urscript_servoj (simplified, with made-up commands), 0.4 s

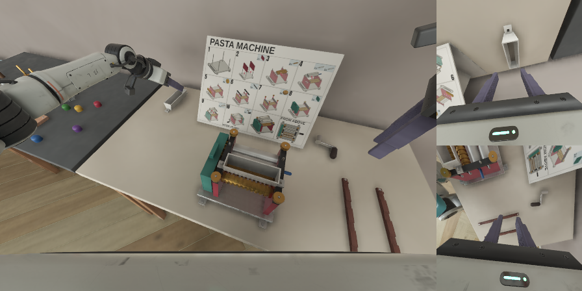R joints 127 78 -107 119 106 -103 -4, 350 -359 218, 0 0 -100, 73 -69 0, 37. L joints 81 29 -86 52 -93 43 -7, 768 196 101, 61 -31 -73, 47 88 2, 64. Torso joints 382. Base. Head 0 53. Camera 144 0 493, 60 0 -80, 0 -100 0
right: servoj([2.2163, 1.3579, -1.8644, 2.0814, 1.8508, -1.7982, -0.0755])
right: rq_move(181)
left: servoj([1.4212, 0.5053, -1.4955, 0.9111, -1.6153, 0.7455, -0.1186])
left: rq_move(128)
set_torso([0.382])
set_base([0.000, 0.000, 0.0000])
set_head([-0.0003, 0.9266])

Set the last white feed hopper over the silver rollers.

left: servoj([1.3541, 0.4411, -1.4553, 0.7532, -1.5643, 0.6748, -0.2238])
set_base([0.000, 0.000, -0.0001])
set_head([-0.0019, 0.9260])
